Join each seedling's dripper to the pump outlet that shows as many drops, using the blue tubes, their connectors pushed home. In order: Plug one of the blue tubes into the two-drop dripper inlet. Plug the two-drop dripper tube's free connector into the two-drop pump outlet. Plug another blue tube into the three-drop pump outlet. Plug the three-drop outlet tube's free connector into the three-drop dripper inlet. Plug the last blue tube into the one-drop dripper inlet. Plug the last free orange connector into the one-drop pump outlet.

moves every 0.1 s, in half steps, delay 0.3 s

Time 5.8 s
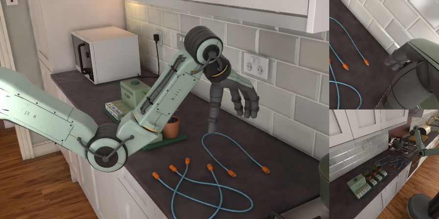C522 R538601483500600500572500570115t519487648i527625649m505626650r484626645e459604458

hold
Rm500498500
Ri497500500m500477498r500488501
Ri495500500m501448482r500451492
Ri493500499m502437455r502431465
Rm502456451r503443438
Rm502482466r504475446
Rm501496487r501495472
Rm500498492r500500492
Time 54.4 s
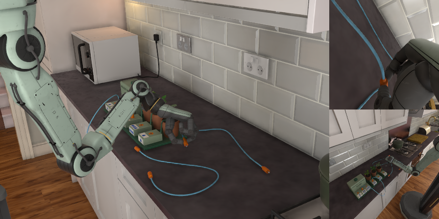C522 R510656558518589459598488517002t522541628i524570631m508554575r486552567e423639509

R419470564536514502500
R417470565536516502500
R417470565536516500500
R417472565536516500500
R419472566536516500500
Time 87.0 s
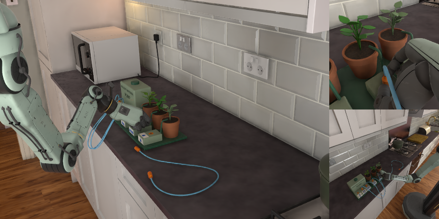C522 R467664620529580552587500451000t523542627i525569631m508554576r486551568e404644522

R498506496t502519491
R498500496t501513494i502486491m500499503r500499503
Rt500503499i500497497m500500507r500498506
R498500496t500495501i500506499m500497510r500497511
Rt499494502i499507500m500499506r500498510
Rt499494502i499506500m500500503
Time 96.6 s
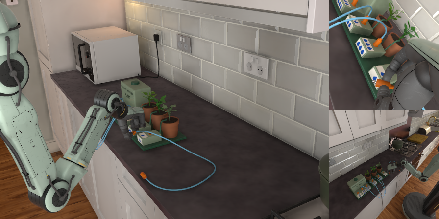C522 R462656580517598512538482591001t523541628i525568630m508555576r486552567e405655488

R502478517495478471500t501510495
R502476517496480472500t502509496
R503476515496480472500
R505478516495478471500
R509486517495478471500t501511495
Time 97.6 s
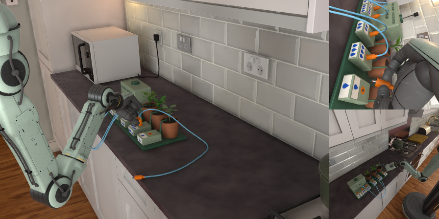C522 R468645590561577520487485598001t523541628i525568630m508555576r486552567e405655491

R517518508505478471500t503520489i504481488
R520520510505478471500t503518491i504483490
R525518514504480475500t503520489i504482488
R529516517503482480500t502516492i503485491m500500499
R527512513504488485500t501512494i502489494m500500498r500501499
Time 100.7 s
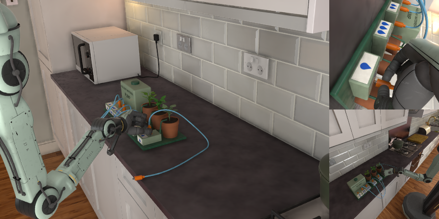C522 R479658597588538528472494596001t522541628i525568630m508555575r486552567e398657480

R501518498499474502500
R501518498499472502500
R502516497499470502500
R502516497497466500500
R501516498498470499500
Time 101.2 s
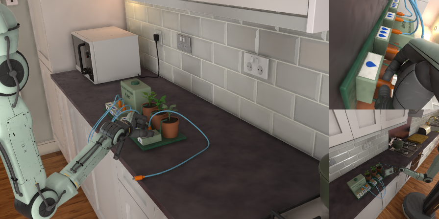C522 R479660597581539544456490589001t522542628i524568631m508555575r486552567e398657479

R501514498500482500500
hold
hold
R499506502t505515493i504484490
R498500503t502506498i501493497
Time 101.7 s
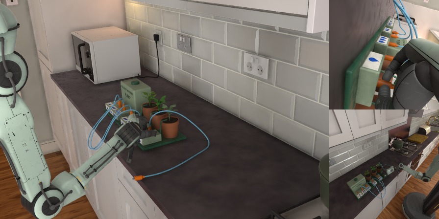C522 R478660597568539562436490576001t521542627i524569631m508555575r486552567e402656481

Rt500500499i500500501
R500500503t500500499i500501500
Rt500500499
Rt500499500i500501499
R500500500t500498500i500503500
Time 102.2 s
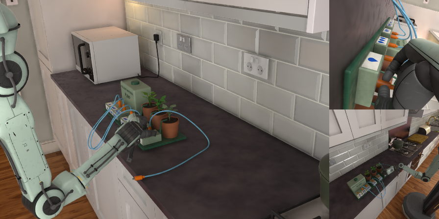C522 R478660597567540562436490576002t522541628i524569632m508555575r486552567e402656481

Rt500494500i499507499m500499503r500499503
Rt501494501m500498508r500497507
Rt501497501m500498509r500497508
R497498498t501501501i500501500m500499509r500498507
R490496493i500499500m500500506r500500505
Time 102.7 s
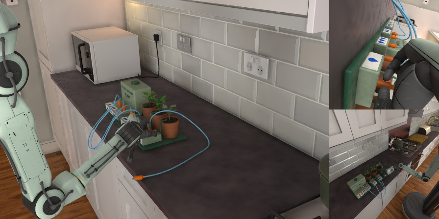C522 R478660597567540562435490576009t521536627i524575631m508554577r487551569e402656481

R481492483t500502500m500500504
R471484473t500501500r500500502
R462472464
R459464461r500500501
R469470471
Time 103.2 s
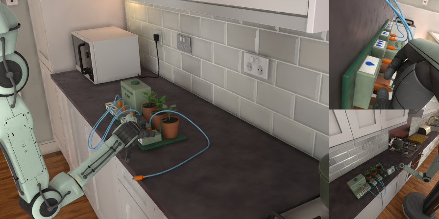C522 R475659595567540562435490576009t522536628i523576630m508552589r487549578e400657479

R482480484
R492492494
R498498499
hold
hold
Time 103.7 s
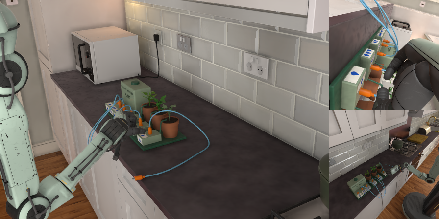C522 R467651587567540562435490576008t522536628i523576630m508552589r487548580e393657473

R500496500
R502488501e502488501
R502476501e500474500
R500464500e500462500
R498454499e502458501
R498448499e503458502
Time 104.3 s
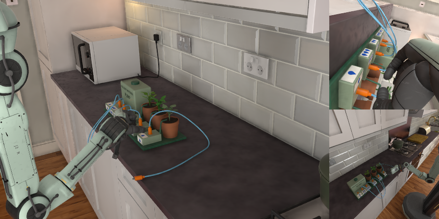C522 R467649587567540562435490576008t522536628i523576630m508552589r487548580e393656473

R500454500e502460501
R502460501e502460501
R500460500e500460500
R500458500e500460500
R500462500e498460499
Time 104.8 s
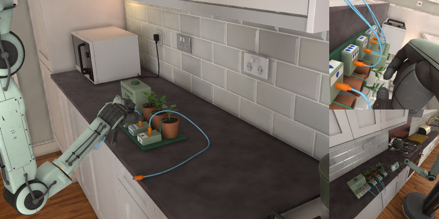C522 R467637587567540562435490576008t522536628i523576630m508552589r487548580e394645473

R500460500e500460500
R500462500e498460499
R500462500e500460500
R500462500e498460499
R500460500e500460500
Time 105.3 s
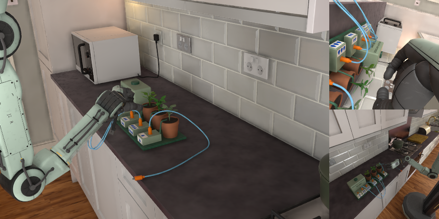C522 R467625587567540562435490576008t522536628i523576630m508552589r487548580e394634473

R500462500e498460499
R500470500e497460498
R500484500e495472496
hold
hold
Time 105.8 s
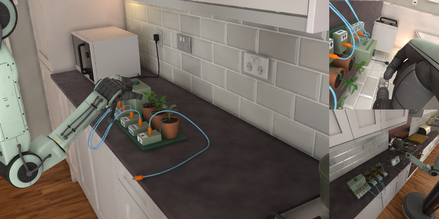C522 R467615587567540562435490576008t522536628i523576630m508552589r487548580e394623473

hold
hold
hold
R502504494
R505512486499500502500
R511528473494502508500
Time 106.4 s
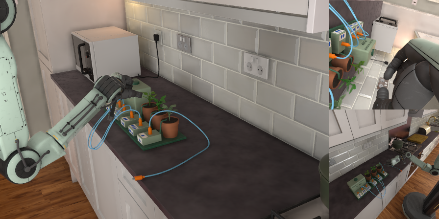C522 R467614587567540562435490576008t522536628i523576630m508552589r487548580e393620473

R516540462489506514500
R519542459484510521500
R519540462481512525500
R517536465481512528500
R515532467480512530500
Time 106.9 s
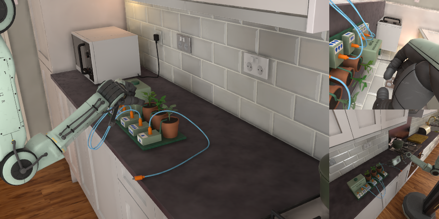C522 R470621580566548558438490578008t522536628i523576630m508552589r487548580e392620472

R514530465480512530500
R514530463481512531500
R514528463481512531500
R514526463481512531500
R515528461483512532500
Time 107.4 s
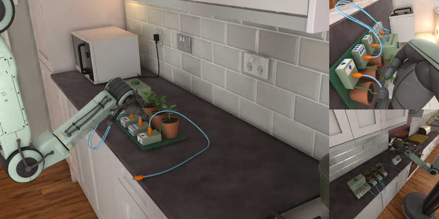C522 R473632570554574540450489586008t522536628i523576630m508552589r487548580e395620475

R515528461483510532500
R515526461484510531500
R513528460484512531500
R512528458485512533500
R512528458485512533500
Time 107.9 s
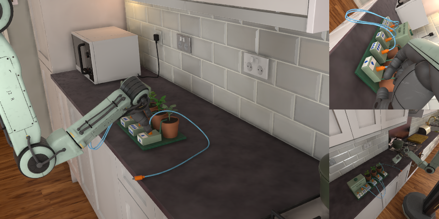C522 R476640558532592523463490592008t522536628i523576630m508552589r487548580e403619479

R512526458486512532500
R512526458486512532500
R510528457486512532500
R510530457487510533500
R510532454489506534500
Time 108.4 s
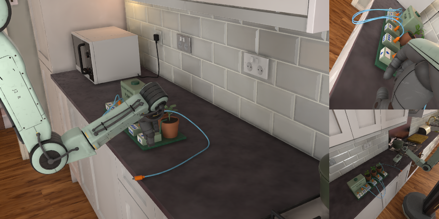C522 R478649546504600508476493597008t522536628i523576630m508552589r487548580e412618481

R508536453487504533500
R499544459489502527500
R491548466493500520500
R490536480
R492520494499500502500
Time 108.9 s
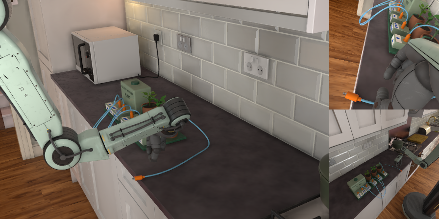C522 R479658533472596497484498599008t522536628i523576630m508552589r487548580e422615482

R496508499
hold
R500500500
hold
hold
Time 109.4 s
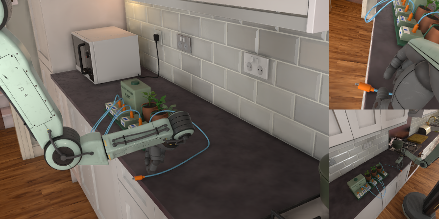C522 R477665529466594495484499599008t522536628i523576630m508552589r487548580e423615481

R496504499500500503500
R488510499500500507500
R480518497496500515500
R471526495495500519500
R472532494498500516500
R476532495498500509500
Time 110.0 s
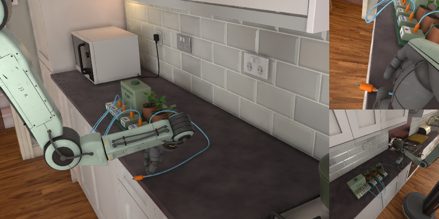C522 R476666529464593495484499599008t522536628i523576630m508552589r487548580e423615481

R485528496
R494520498
R498512499
R500508500
hold
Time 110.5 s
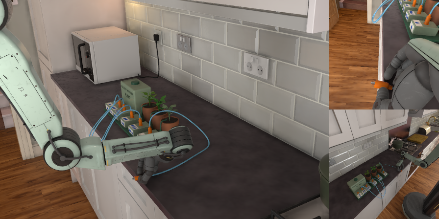C522 R469673528453588493484500599008t522536628i523576630m508552589r487548580e422615481

hold
R498502499t500501500i500499501
Rt500504500i500496501
hold
R498504499t500503500i501496500
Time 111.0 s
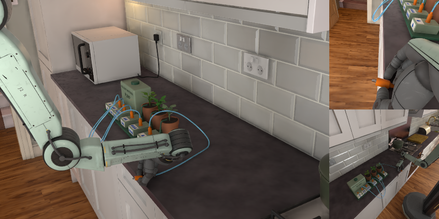C522 R469675528454588493484499599008t522536628i524576630m508552589r487548580e422615481

Rt500502500i501495500
Rt500497500
Rt500502499i500497499
Rt501512495i501490495m500500497r500500497
Rt502520490i503484490m500500496r500500496
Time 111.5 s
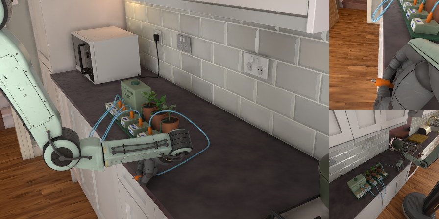C522 R469675528454588493484499599002t522540629i525571630m508552589r487548580e422615481

Rt503521489i504482490m500500496
Rm500500496r500500497
Rm500500496r500500497
Rm500500496r500500497
Rm500500496r500501497
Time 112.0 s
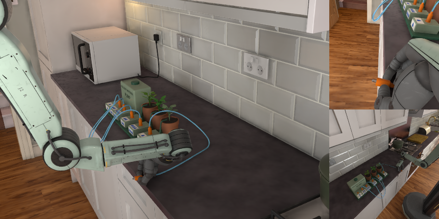C522 R469675528454588493484500599000t522542628i525569629m508552585r487549576e422615481

Rm500500496r500501497
R500500500
R500494500m500501498r500501497
R499482502t502518491i503483492m500501498
R492462514501500498500t502514493i503487494m500501498r500501497
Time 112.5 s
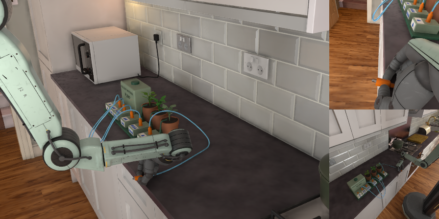C522 R469675528454588493484500599000t522542628i525569629m508552578r487550571e422615481

R483444529501500496500t502510496i502491496m500501498r500501498
R467440553503498490500r500502498
R459444574505498484500t503512494i500489494r500501500
R451454584506496479500t503515492i501487493m500500501
R450460588508494473500t503517491i501485492
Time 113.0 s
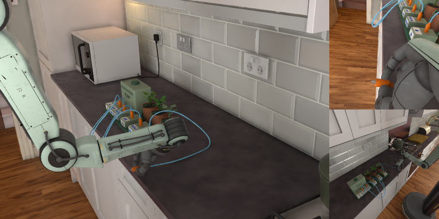C522 R466666532457590493484500599001t522542629i527569630m508554575r486551567e419616481

R452462592509494469500t503519490i502484491
R455462592510496467500t504520488i503482489
R461464594513496467500
R464466596513494467500
R468466599513494467500
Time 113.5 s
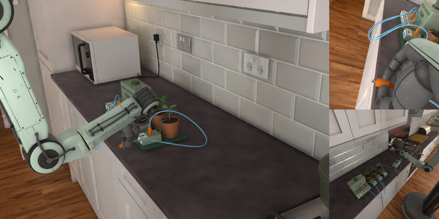C522 R454654556481598496479499598001t522542629i524569630m508554576r486552567e408618482

R472466597513494467500
R476468597514494468500
R478468599515494467500
R479468600515496467500
R479468600514496468500
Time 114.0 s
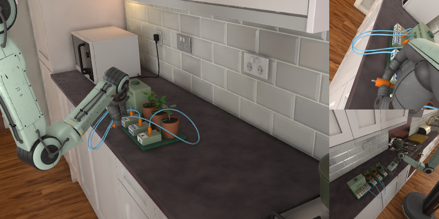C522 R447645582512599506473497596000t522542628i525569630m508554576r486552567e404618486

R480470598514494468500
R482470599515494467500
R482470599515496467500
R482468599515496467500
R482468599515494467500
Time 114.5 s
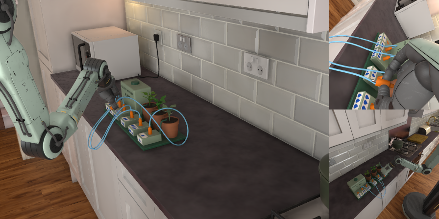C522 R442636610540590519468495594000t522542628i525569630m508554576r486552567e404616497

R485468599517494468500
R485470599517496468500
R485470599517496468500
R486468600517494468500
R488468599517494471500
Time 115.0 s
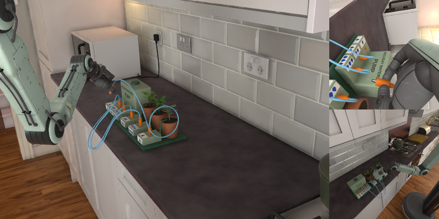C522 R439626637563571532462492592000t522542628i525569630m508554576r486552567e402612511

R488468599514496475500
R488468599511496478500
R489468600509496484500
R489470600506498492500
R490470593504498495500
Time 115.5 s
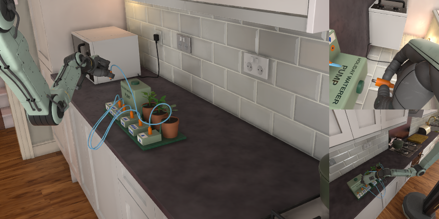C522 R436616665578547542457491590000t522542628i525569630m508554576r486552567e399604528

R492474577
R496482552
R499490527
R500496510
Rt502518490i503484490
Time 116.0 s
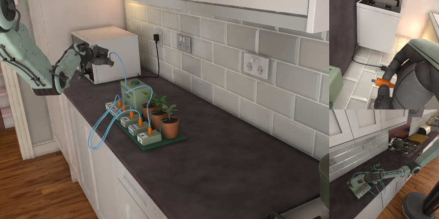C522 R433609688580540544456490589000t522542628i525569630m508554576r486552567e398586549

Rt502514493i503487493m500500499r500500499
Rt502510496i501491496m500501498r500501499
Rt502509496i499492496m500500499
hold
Rm500500501r500499501
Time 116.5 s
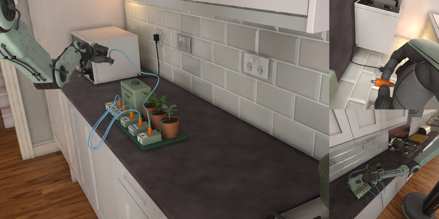C522 R433608691580541545455490589001t522542628i527569630m508554575r486552567e398582553

hold
hold
R500502500
R500510500e500506500
R500520500e500520500
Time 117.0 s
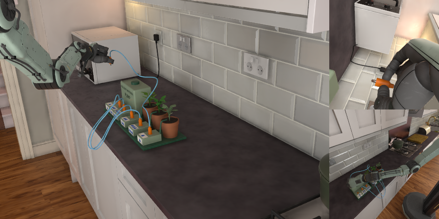C522 R433608691580541545455490589001t522541629i525569630m508555575r486552567e398582553

R500532500e500534500
R500542500e500540500
R500550500e500540500
R500548500e502538501
R500538500e502538501
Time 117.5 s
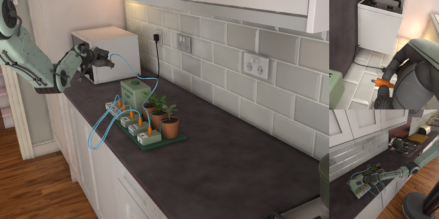C522 R433614691580541545455490589001t522541629i525569630m508555575r486552567e398586553

R500534500e500538500
R500538500e500538500
R500538500e500538500
R500538500e500538500
R500538500e500538500
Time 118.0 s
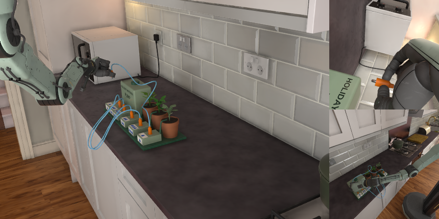C522 R433626691580541545455490589001t522541629i525569630m508555575r486552567e398597553

R500538500e500538500
R500534500e500538500
R500536500e500538500
R500540500e500540500
R500540500e500542500
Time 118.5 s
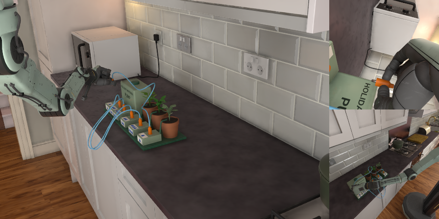C522 R433637691580541545455490589001t522541629i525569630m508555575r486552567e398607553

R500540500e500542500
R501538498e500540500
R501534498e500538500
R500524500e500538500
R500512500e500522500
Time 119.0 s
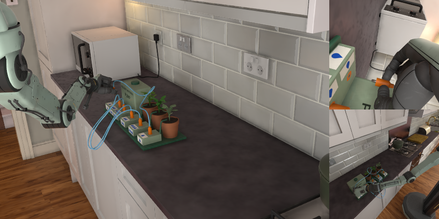C522 R433648691580541545455490589001t522541629i525569630m508555575r486552567e398618553

R500502500e500506500
hold
hold
R503508500
R503516500500500497500
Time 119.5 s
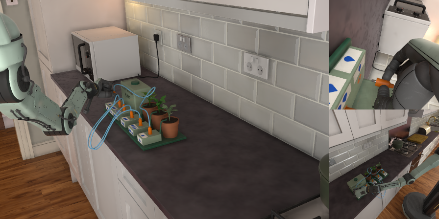C522 R433652691580540545455490589001t522541629i525569630m508555575r486552567e398625553

R503522502501502496500
R502524501502500497500
R500520500501496498500
R501516498501492498500
R501510498500488500500
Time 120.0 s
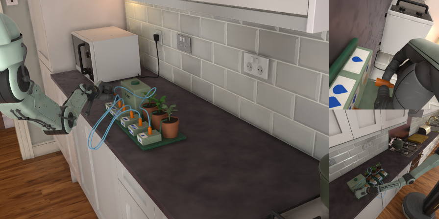C522 R433655691581539544456490589001t522541629i525569630m508555575r486552567e398625553

R501508498497484500500
R501510498498480499500t502512494i501490495
R501510498500482500500t503514493i502488494
R504510498500484500500t504516492i503486493
R503508500500490500500t504517491i503484491
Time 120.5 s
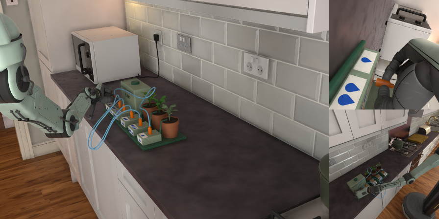C522 R433658691576538553446491584001t522541629i525569630m508555575r486552567e400627551

Rt504519490i503482490
Rt503520489i501481489
Rt504520489
Ri503482489
hold
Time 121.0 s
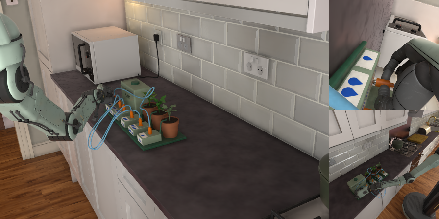C522 R433658692570538560439490578001t522542628i526569630m508555575r486552567e403629549

R501512498500498503500
R504520495502498507500
R504528495504502508500
R505528496502508504500
R504526498499512502500
